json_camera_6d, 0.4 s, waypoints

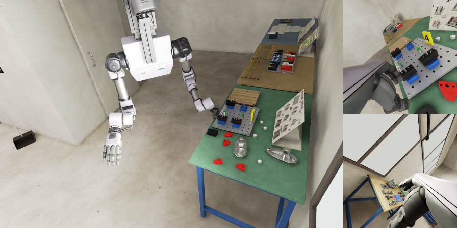R -272 231 1007, 6 100 7, 8 7 -99, 96, tips 15 -12 123, 26 105 124, 5 106 125, -16 106 122, -40 102 103. L 358 19 1600, 14 79 60, -50 58 -65, 45, tips 15 -17 124, 23 -77 126, 5 -77 125, -11 -40 66, -27 -38 59. Base. Camera 1152, -13 -79 -60
{"right": {"position": [-0.272, 0.231, 1.007], "rotation": [0.995, -0.067, 0.077, 0.082, 0.067, -0.994], "gripper": 0.096, "thumb": [0.015, -0.012, 0.123], "index": [0.026, 0.105, 0.124], "middle": [0.005, 0.106, 0.125], "ring": [-0.016, 0.106, 0.122], "little": [-0.040, 0.102, 0.103]}, "left": {"position": [0.358, 0.019, 1.600], "rotation": [0.854, 0.212, -0.476, -0.502, 0.576, -0.645], "gripper": 0.045, "thumb": [0.015, -0.017, 0.124], "index": [0.023, -0.077, 0.126], "middle": [0.005, -0.077, 0.125], "ring": [-0.011, -0.040, 0.066], "little": [-0.027, -0.038, 0.059]}, "base": [0.000, 0.000, 0.000]}

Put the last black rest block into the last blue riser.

{"right": {"position": [-0.272, 0.231, 1.007], "rotation": [0.995, -0.068, 0.078, 0.082, 0.067, -0.994], "gripper": 0.096, "thumb": [0.015, -0.012, 0.123], "index": [0.026, 0.105, 0.124], "middle": [0.005, 0.106, 0.125], "ring": [-0.016, 0.106, 0.122], "little": [-0.040, 0.102, 0.103]}, "left": {"position": [0.337, 0.090, 1.616], "rotation": [0.849, 0.215, -0.482, -0.509, 0.574, -0.641], "gripper": 0.045, "thumb": [0.015, -0.017, 0.124], "index": [0.023, -0.077, 0.126], "middle": [0.005, -0.077, 0.125], "ring": [-0.011, -0.040, 0.066], "little": [-0.027, -0.037, 0.059]}, "base": [0.000, 0.000, 0.000]}
